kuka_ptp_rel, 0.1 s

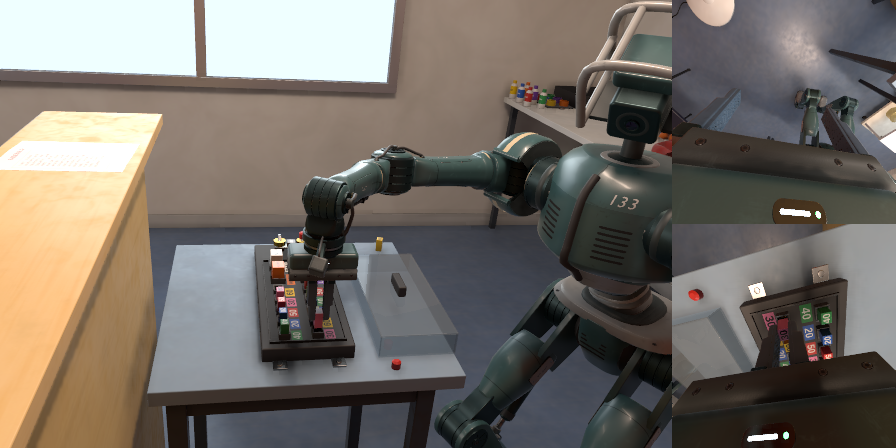R joints 93 16 -83 52 -93 98 -31, 608 -143 78, 1 -1 -100, 91 -41 1, 13. L joints -12 126 27 91 126 -100 16, 392 408 261, 0 0 -100, 0 -100 0, 110. Torso joints 252. Base. Camera 1067 557 620, -52 -75 -41, -84 54 6

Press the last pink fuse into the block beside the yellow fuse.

R: PTP_REL {A1 -0.42, A2 0.10, A3 -0.14, A4 0.25, A5 -0.14, A6 -0.44, A7 0.12}
R: GRIP(0.0)
